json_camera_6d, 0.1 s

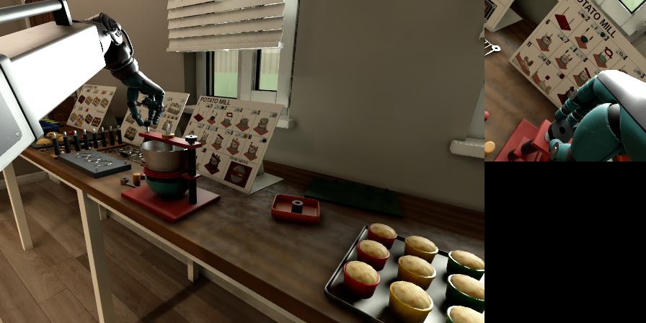R -268 -116 707, -5 95 31, 57 -23 79, 22, tips 14 28 122, 23 65 123, 6 65 123, -8 28 64, -17 31 56. Base. Camera 331, 4 -95 -30
{"arm": {"position": [-0.268, -0.116, 0.707], "rotation": [-0.817, -0.217, 0.534, 0.574, -0.230, 0.786], "gripper": 0.022, "thumb": [0.014, 0.028, 0.122], "index": [0.023, 0.065, 0.123], "middle": [0.006, 0.065, 0.123], "ring": [-0.008, 0.028, 0.064], "little": [-0.017, 0.031, 0.056]}, "base": [0.000, 0.000, 0.000]}

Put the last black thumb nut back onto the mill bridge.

{"arm": {"position": [-0.267, -0.114, 0.705], "rotation": [-0.817, -0.218, 0.533, 0.574, -0.230, 0.786], "gripper": 0.007, "thumb": [0.015, 0.038, 0.119], "index": [0.023, 0.060, 0.121], "middle": [0.006, 0.059, 0.121], "ring": [-0.009, 0.029, 0.063], "little": [-0.016, 0.031, 0.057]}, "base": [0.000, 0.000, 0.000]}
